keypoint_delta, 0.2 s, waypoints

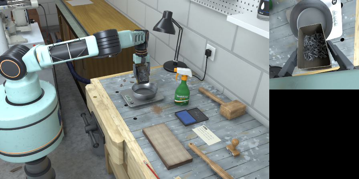R 45 751 1347, 3 99 -10, -95 0 -30, 72. Camera 1731, 0 53 84, 100 0 0

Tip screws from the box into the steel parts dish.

R510503470475499544494499549
